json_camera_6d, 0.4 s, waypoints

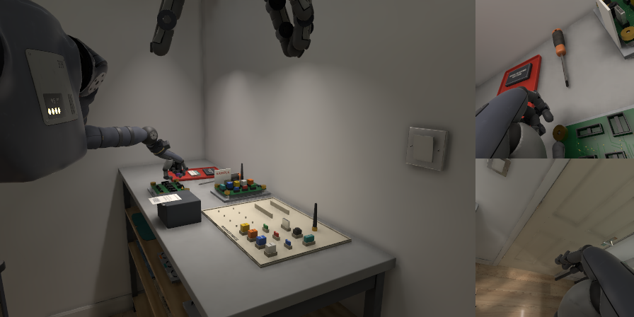R -9 -104 288, 0 98 22, 100 -2 6, 96, tips 15 -12 123, 21 106 124, 4 106 125, -13 107 122, -28 104 102. L -261 88 1359, 0 98 22, -73 15 -67, 18, tips 18 -24 106, 17 -70 108, 6 -44 74, -10 -40 65, -21 -39 58. Base. Camera 414, 0 -98 -21
{"right": {"position": [-0.009, -0.104, 0.288], "rotation": [-0.064, -0.214, 0.975, 0.998, -0.017, 0.062], "gripper": 0.096, "thumb": [0.015, -0.012, 0.123], "index": [0.021, 0.106, 0.124], "middle": [0.004, 0.106, 0.125], "ring": [-0.013, 0.107, 0.122], "little": [-0.028, 0.104, 0.102]}, "left": {"position": [-0.261, 0.088, 1.359], "rotation": [0.684, 0.157, -0.712, -0.729, 0.151, -0.668], "gripper": 0.018, "thumb": [0.018, -0.024, 0.106], "index": [0.017, -0.070, 0.108], "middle": [0.006, -0.044, 0.074], "ring": [-0.010, -0.040, 0.065], "little": [-0.021, -0.039, 0.058]}, "base": [0.000, 0.000, 0.000]}

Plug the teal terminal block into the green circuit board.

{"right": {"position": [-0.010, -0.104, 0.288], "rotation": [-0.064, -0.215, 0.975, 0.998, -0.017, 0.062], "gripper": 0.096, "thumb": [0.015, -0.012, 0.123], "index": [0.021, 0.106, 0.124], "middle": [0.004, 0.106, 0.125], "ring": [-0.013, 0.107, 0.122], "little": [-0.028, 0.104, 0.102]}, "left": {"position": [-0.260, 0.062, 1.353], "rotation": [0.687, 0.158, -0.709, -0.727, 0.153, -0.670], "gripper": 0.018, "thumb": [0.017, -0.024, 0.106], "index": [0.017, -0.070, 0.108], "middle": [0.006, -0.044, 0.074], "ring": [-0.010, -0.040, 0.065], "little": [-0.022, -0.039, 0.060]}, "base": [0.000, 0.000, 0.000]}
